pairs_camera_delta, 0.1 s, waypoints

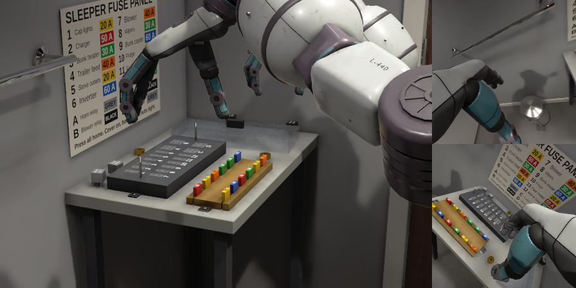R 144 -132 1672, 1 95 31, -99 -3 11, 74, tips 22 10 153, 33 103 155, 9 106 154. L -62 -56 1153, 0 95 31, 100 -1 0, 119, tips 21 13 152, 30 -130 154, 6 -130 154. Base. Camera 1408, -1 -95 -31

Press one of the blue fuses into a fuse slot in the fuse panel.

R: position x=-39 y=+22 z=+9 rotation rx=+0.6 ry=+4.4 rz=+1.7 grip=-25 thumb thumb_x=+0 thumb_y=+13 thumb_z=+0 index index_x=+0 index_y=-14 index_z=+0 middle middle_x=+0 middle_y=-14 middle_z=+0 | L: position x=+0 y=+0 z=+0 | base forward=+0 left=+1 turn_left=+0.0
